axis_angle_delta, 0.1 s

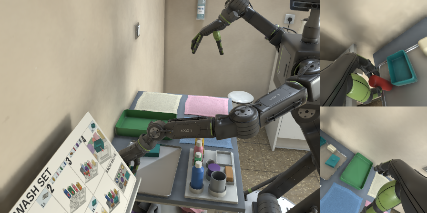R 426 27 437, 0 0 -100, 100 0 0, 96, tips 15 -12 123, 21 106 124, 4 106 125, -13 107 122, -28 104 102. L 685 430 69, 4 11 -99, -98 -17 -5, 21, tips 15 -28 124, 24 -64 126, 6 -64 125, -10 -40 59, -21 -40 54. Base. Camera 422 1255 818, 15 -87 -47, -99 -17 1

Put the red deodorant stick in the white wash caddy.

right position: 0.0 0.0 0.0
left position: -0.1 -0.1 1.1; gripper: 0.6; thumb: 0.1 -1.1 -0.3; index: -0.1 0.5 -0.1; middle: 0.0 0.4 -0.1; ring: 0.0 -0.1 -0.1; little: 0.0 -0.1 -0.1
base: 0.0 0.0 0.0
